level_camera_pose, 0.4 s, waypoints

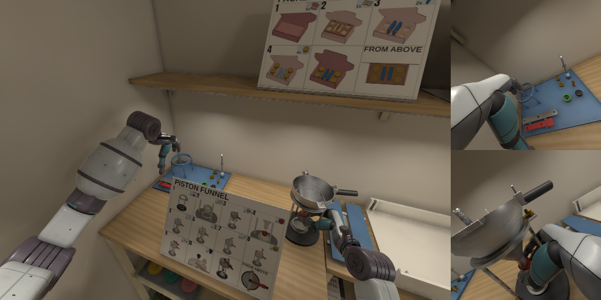R 324 602 473, -62 47 62, 71 1 70, 30, tips 21 32 153, 30 85 155, 5 81 155. L -254 468 671, -7 100 0, -13 -1 -99, 119, tips 22 30 142, 30 -146 143, 5 -146 144. Base. Camera 695, 0 52 85, 100 0 0
R581651368438547562571501570030t500500500i500500500m500500500 L437617418493600500487499401119t500500500i500500500m500500500 B500500500

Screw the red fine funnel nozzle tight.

R581651368438547562571501570013t501511498i500492498m500498498 Lt499500500
